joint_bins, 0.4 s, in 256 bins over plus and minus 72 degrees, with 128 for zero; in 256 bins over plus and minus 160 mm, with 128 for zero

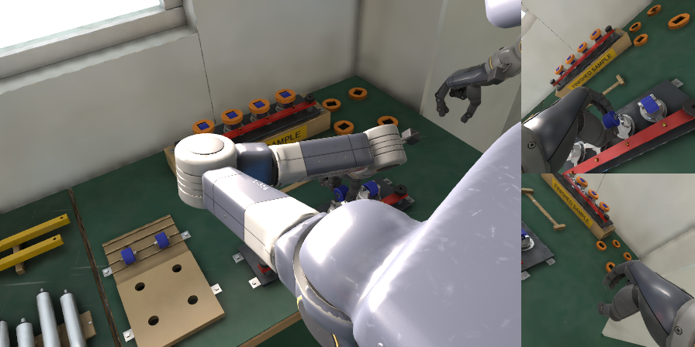R joints 96 73 -77 106 82 -70 -8, 420 -399 152, 0 1 -100, 97 25 0, 34, tips 15 22 125, 24 71 126, 6 71 125, -10 40 66, -21 39 59. L joints 3 85 -101 104 47 -89 104, 415 -59 90, 0 0 -100, -100 2 0, 28, tips 16 -26 124, 23 -69 125, 6 -69 125, -10 -43 56, -22 -42 51. Torso joints 593. Base. Camera -83 385 760, 66 -33 -68, -51 -86 -8

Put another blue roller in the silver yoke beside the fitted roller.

128 128 128 128 128 128 128 92 128 128 128 128 128 128 128 128 128 128 128 128 128 128 128 128 128 128 128 128 128 128 36 128 128 128 128 128 128 128 128 128 128 128 128 128 128 128 128 128 128 128
